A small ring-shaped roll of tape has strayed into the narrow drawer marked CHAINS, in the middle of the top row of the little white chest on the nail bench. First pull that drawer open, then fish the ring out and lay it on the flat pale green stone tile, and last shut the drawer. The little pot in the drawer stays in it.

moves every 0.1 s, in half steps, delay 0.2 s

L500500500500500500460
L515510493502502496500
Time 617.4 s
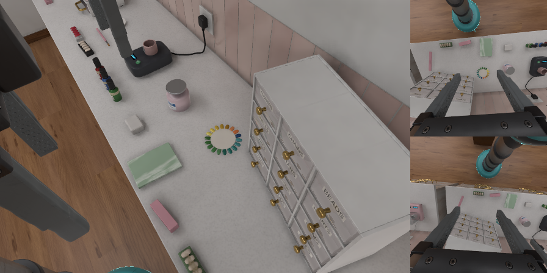C554 R467552278500600501447499585080e489504215 L460568348499600500448500585080e398499373

L538528486505504492500
L559546476505506488500
L575556469508508485500
L584562466508510481500
L586564464508510481500e569520469
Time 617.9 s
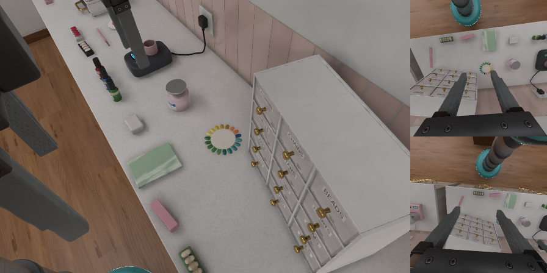C554 R467552278500600501447499585080e489504215 L468573345505600502450500587052e405500372

L586564464508510481500
L586562464510508481500
L586562464508508481500
L586562466508510479500
L586562466510510479500
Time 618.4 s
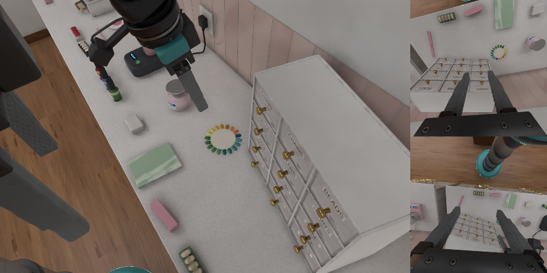C554 R467552278500600501447499585080e489504215 L493592334523597509459501591040e424507363

L584562466510510481500e558546443
L582558466508508483500
L573552469508508483500
L563544474505506486500
L550536481503504490500
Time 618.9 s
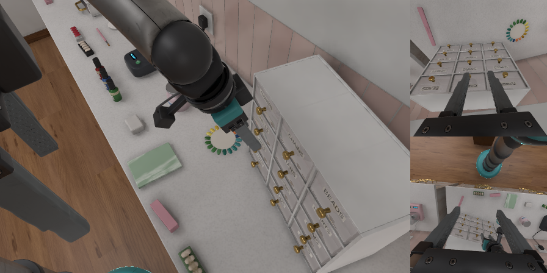C554 R467552278500600501447499585080e489504215 L515609324539591513467500594040e439520349

L533524487
hold
hold
hold
hold
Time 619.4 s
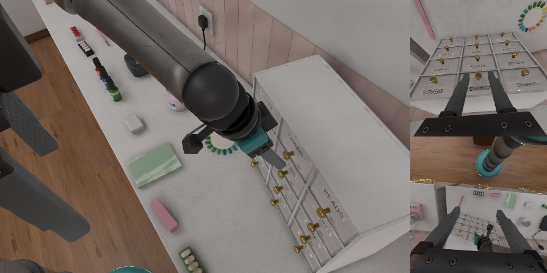C554 R467552278500600501447499585080e489504215 L524616320545588514470500595040e445530340

hold
L518514506
L533528509
L533532507e509552475
L528524505e504544478
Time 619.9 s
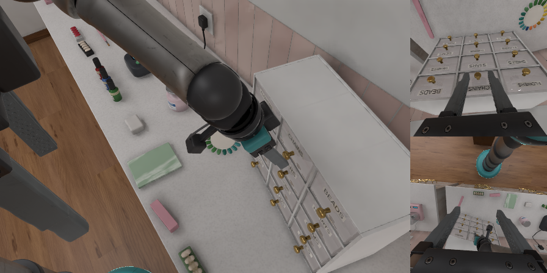C554 R466552278500600501447499585080e489504215 L526618321545588514469500595040e445532340

L514512503
hold
hold
hold
L502500500500500500460
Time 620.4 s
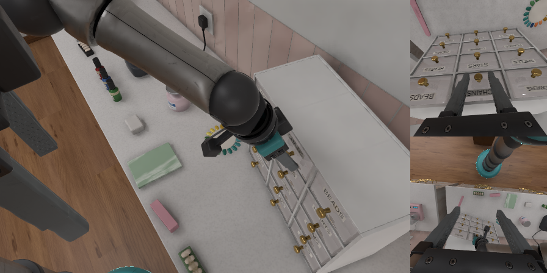C554 R467552278500600501447499585080e489504215 L531622322545588514470500595040e447541335

hold
hold
hold
hold
hold
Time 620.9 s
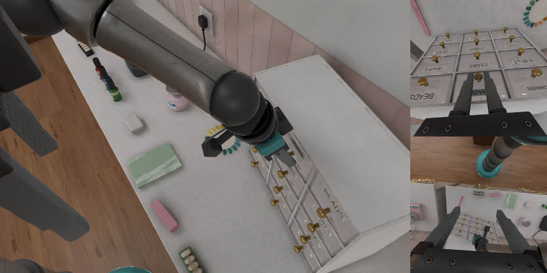C554 R467552278500600501447499585080e489504215 L531622322545588514470500595018e447541335

L496500500
L480500494
L459500488
L443502482
L436502480
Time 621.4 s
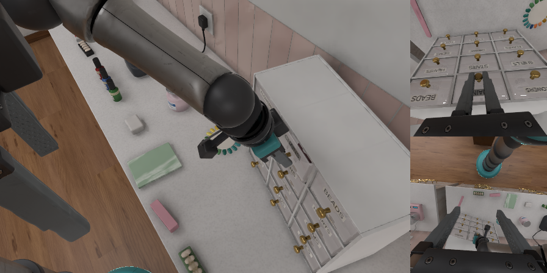C554 R467552278500600501447499585080e489504215 L528622321545588514469500595017e446539336

L436502480e489470527
L439502482e490476521
L451502485e492486515
L463502490e495488510
L480502494e498494504
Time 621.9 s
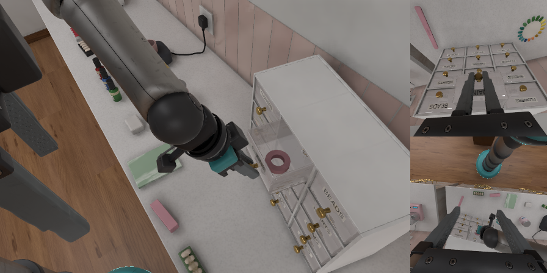C554 R467552278500600501447499585080e489504215 L513622316546588514469500595017e443532345

L494502499
hold
hold
L500502502500502500540
L500502502500502500540
L500502500500500500540
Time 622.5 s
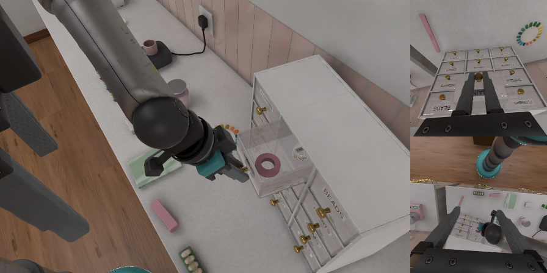C554 R467552278500600501447499585080e489504215 L508622314545588514469500595017e442530346

hold
hold
hold
hold
hold
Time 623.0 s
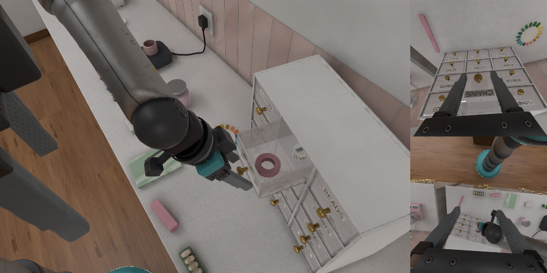C554 R467552278500600501447499585080e489504215 L508622315545588514470500595056e442530346

L500494500500500502500
L498472498499500506500
L498446500497500512500
L504432502494500516500
L514428505494500518500
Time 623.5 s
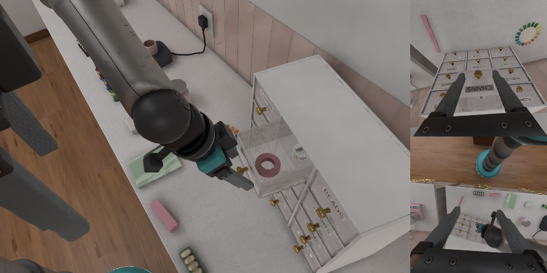C554 R467552278500600501447499585080e489504215 L508620315543589514470500595060e442529346

L535448510494500518500
L553474515494500516500
L555492516495500514500
L545498513497500510500
L523500508
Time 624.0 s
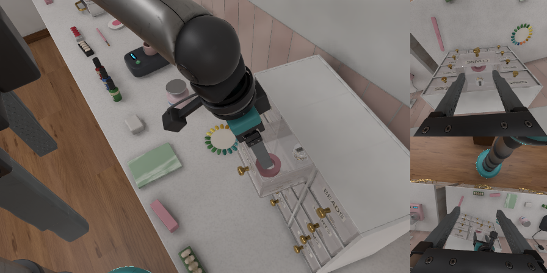C554 R467552278500600501447499585080e489504215 L517605317528596509470500595060e443524344

L508500505500500500500
L502500502
L500500500500500500500
L500500500
hold
L500504500
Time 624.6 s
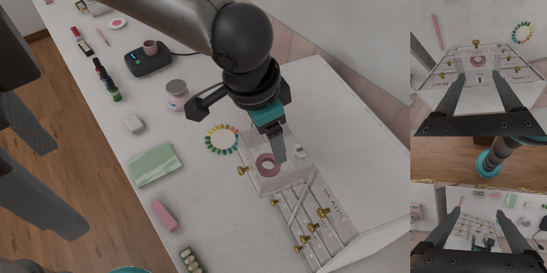C554 R467552278500600501447499585080e489504215 L521605319525597508470500595060e446529338

L502530500e503512492
L504558502
L504570502
L502568502
L500554500
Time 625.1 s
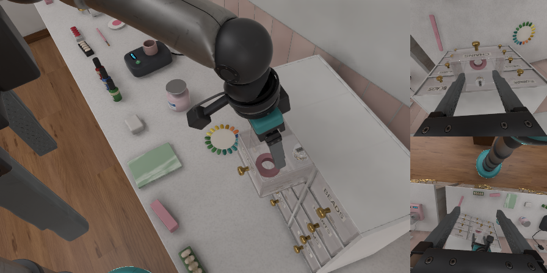C554 R467552278500600501447499585080e489504215 L522611319525597508470500595060e446532337

L500538500
L500520500
hold
hold
hold
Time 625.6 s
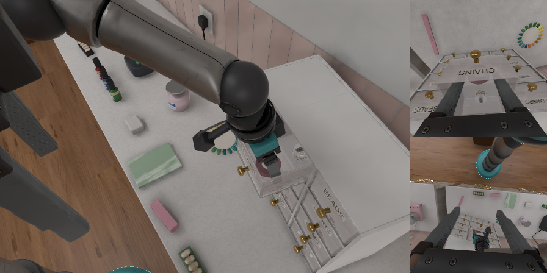C554 R467552278500600501447499585080e489504215 L522624319525597508470500595060e447541334

L500498500500500500460
L500500500500500500460
L500500500500500500460
L500500500500500500460
L500500500500500500460
L500500500500500500490
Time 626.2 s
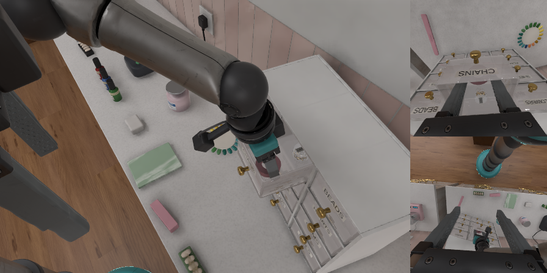C554 R467552278500600501447499585080e489504215 L522624319525597508470500595042e447541334

L500488500500500500490
L500468500500500500490
L500448500
L500434500e501452512
L500432500e497450510
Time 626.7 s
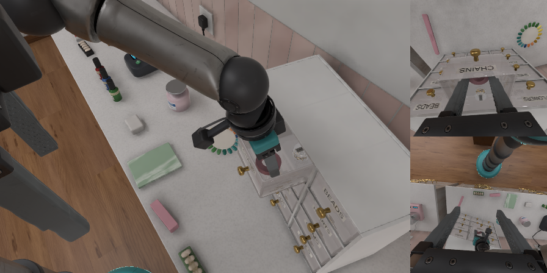C554 R467552278500600501447499585080e489504215 L522621319525597508470500595040e447539335

L498438498
L498454498
L500480500
hold
hold
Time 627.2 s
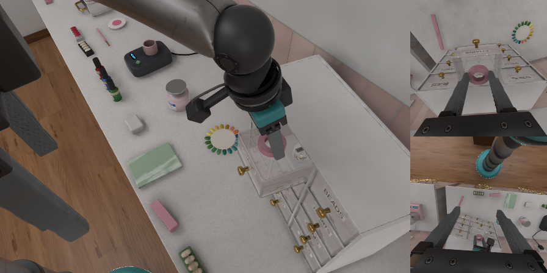C554 R467552278500600501447499585080e489505215 L522605319525597508470500595040e446528338

L500500500
L485500507
L462500518
L437502530
L418506538
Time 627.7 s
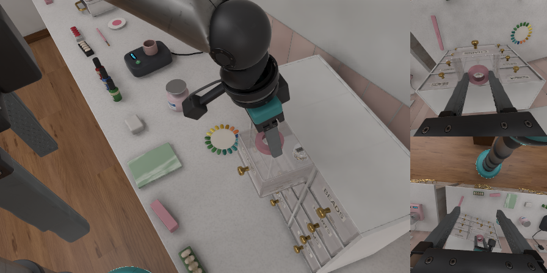C554 R467552278500600501447499585080e489505215 L521604319525597508470500595040e445528339

L409514541e446466573
L407524541
L410534539
L414544538
L418552538
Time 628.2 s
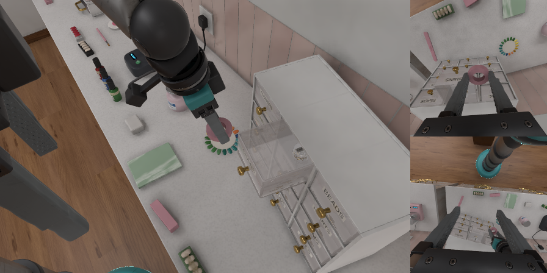C554 R467552278500600501447499585080e489504215 L497608330525596508470500595040e433520358

L422560536
L422566534e447550545
L424568533500498502500e437568548
L426566535e436562538
L426564535e430560533
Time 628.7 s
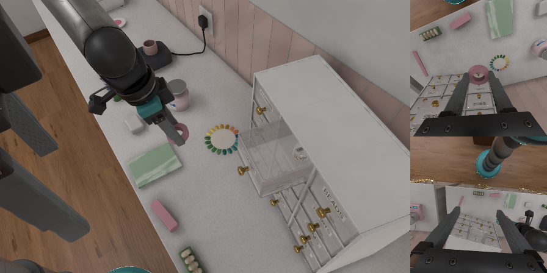C554 R467552278500600501447499585080e489505215 L477622339525597507470500595040e419526372

L426568533e427556529
L426570535e426558521
L430572533502500500500
L437578530
L449586523
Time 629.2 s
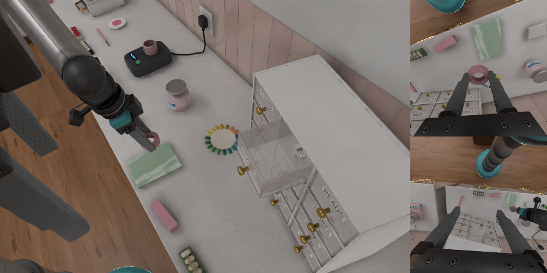C554 R467552278500600501447499585080e489504215 L455642350524597508469500595040e400543381

L462592518
L473594513
L485588507e512550479
L494578501e519546476
L500564502e514542477
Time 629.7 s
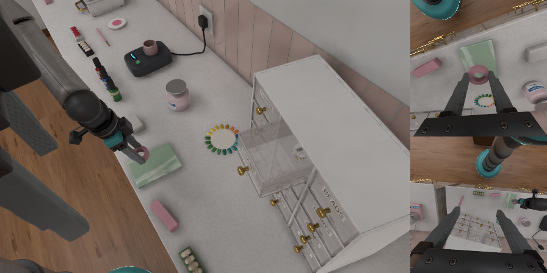C554 R467552278500600501447499585080e489504215 L444664355524597508469500595040e393557379

L500550502e510534481
L500536500e508524485
L500522498e505514490
Le502506496
L500506500
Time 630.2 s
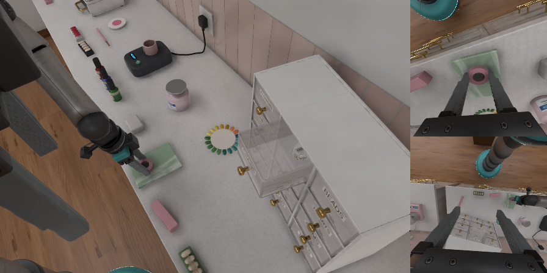C554 R467552278500600501447499585080e489504215 L443680355524597508469500595040e396567373

hold
hold
L500506500500500500520
hold
hold
hold
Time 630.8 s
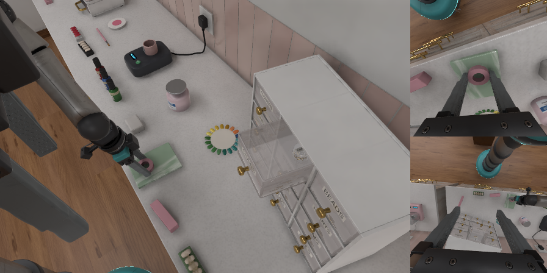C554 R467552278500600501447499585080e489504215 L443681355525597508469500595045e396567373

hold
hold
L500486498
L500452496
L506420497502498498500e485450529
L515402491503500494500e483442528
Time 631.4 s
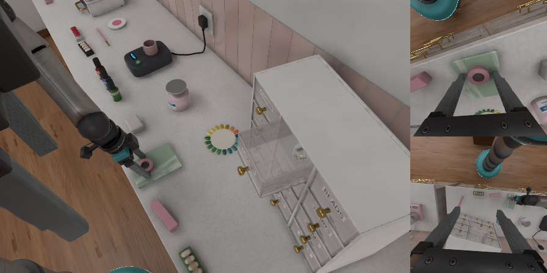C554 R467552278500600501447499585080e489504215 L443680355525597507469501595060e396567374

L526398482503500492500e488448523
L543404470503500492500
L556416459503500492500
L569426451503500492500
L576434445503502492500e562484486
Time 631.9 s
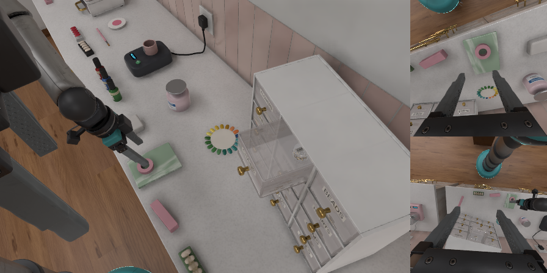C554 R467552278500600501447499585080e489504215 L448657352529595509468500595060e393554380

L576440443503502492500e568486479
L578442443503500492500e569488475
L578442441503500492500e569486471
L576442443503500492500e568484467
L578440443503500490500e566482462
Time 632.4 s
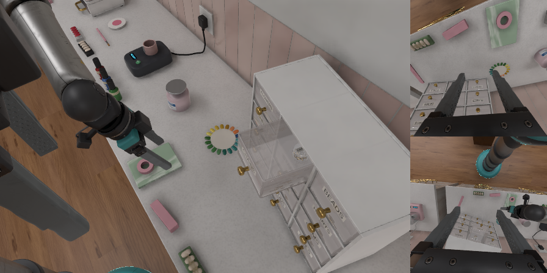C554 R467552278500600501447499585080e489504215 L469637336537592512469500595060e409550376

L578440443503502490500e564480458
L576442445503502492500e561482454
L575448449501500494500e555484453
L573458457e549482455
L565474470
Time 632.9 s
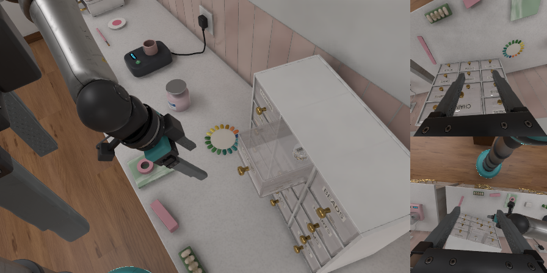C554 R467552278500600501447499585080e489504215 L490621321544589514470500595060e426545365

L558490484
L539500496
L516502500
hold
hold
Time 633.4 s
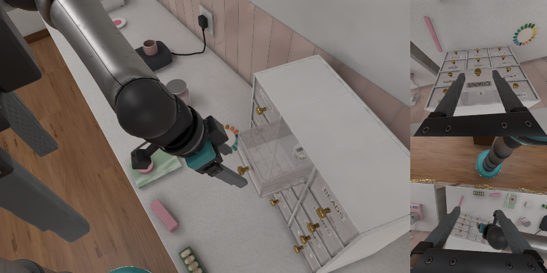C554 R467552278500600501447499585080e489504215 L505615314545588514470500595060e436543354

hold
L514500505
L529500511
L541498512
L549498515
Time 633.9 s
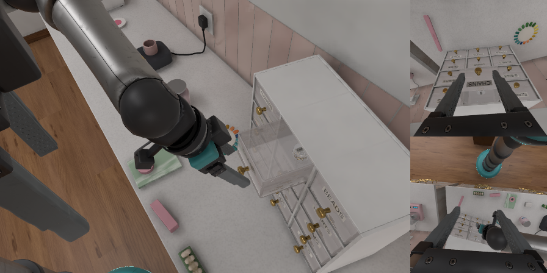C554 R467552278500600501447499585080e489504215 L507615314545588514470500595060e436543354

L553498517
L553498517
L553498517e519498468
L551498515
L543498514
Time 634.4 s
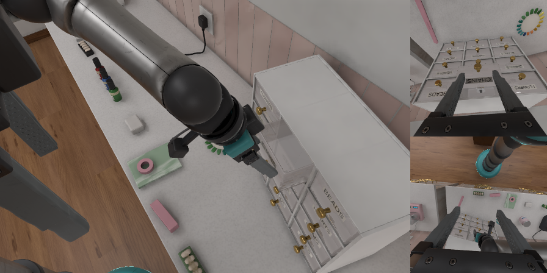C554 R467552278500600501447499585080e489504215 L520615318545588514470500595060e440544348

L535500512
L527500509
L518500504
L510500503
hold
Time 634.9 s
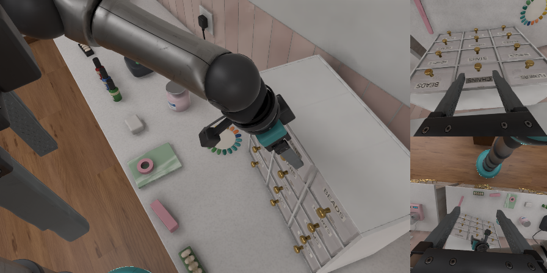C554 R467552278500600501447499585080e489504215 L531615321545588514470500595060e444545339

hold
hold
L475482493
L445464484
L426458479e474462562
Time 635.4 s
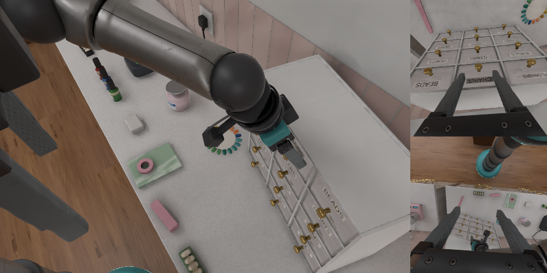C554 R467552278500600501447499585080e489504215 L532615321545588514470500595060e445545338

L424458478e475464552
L432464479e478472540
L445470483e483478528
L467484491e490488515
Le498492504
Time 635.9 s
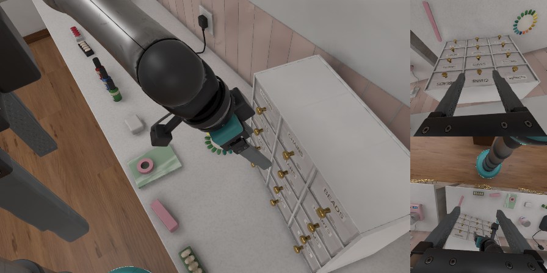C554 R467552278500600501447499585080e489504215 L514604316545588514470500595060e438537352

hold
hold
hold
hold
hold
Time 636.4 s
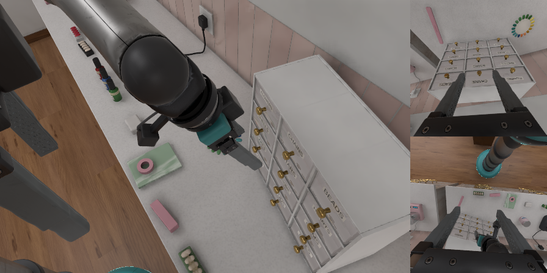C554 R467552278500600501447499585080e489505215 L511602315545588514470500595060e437535354

hold
hold
hold
hold
hold
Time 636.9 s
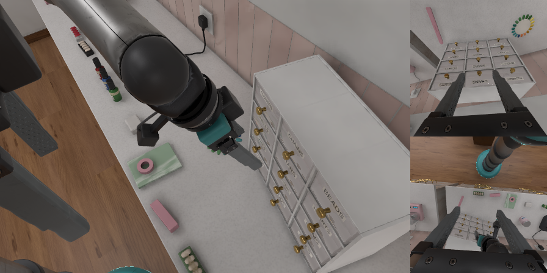C554 R467552278500600501447499585080e489505215 L511602315545588514470500595060e437535354

hold
hold
hold
hold
hold
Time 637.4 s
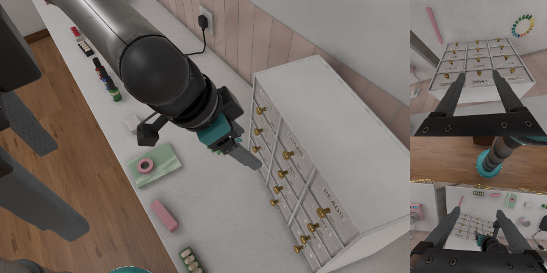C554 R467552278500600501447499585080e489505215 L511602315545588514470500595060e437535354

done
